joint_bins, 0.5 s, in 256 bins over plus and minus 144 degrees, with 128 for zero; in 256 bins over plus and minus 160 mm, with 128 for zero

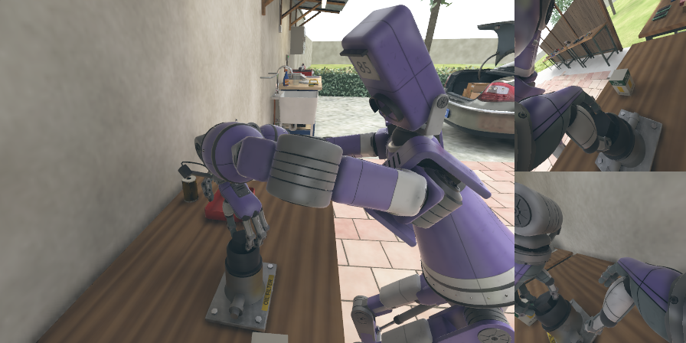R joints 101 11 -55 76 -89 62 -148, 542 162 1056, -47 60 -65, 79 61 0, 75, tips 15 2 125, 21 92 126, 4 92 125, -12 93 122. L joints -27 135 54 93 122 -115 -165, 433 301 1029, 0 1 -100, 91 -41 0, 42, tips 14 -20 124, 21 -76 125, 3 -78 125, -12 -75 122. Torso joints 389. Base. Camera 211 748 1428, 34 -84 -42, -93 -37 -1

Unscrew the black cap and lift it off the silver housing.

128 128 128 128 128 128 128 199 128 128 128 128 128 128 128 128 128 128 128 128 130 121 124 122 145 139 163 72 128 134 131 128 125 129 128 127 128 128 130 128 128 128 128 128
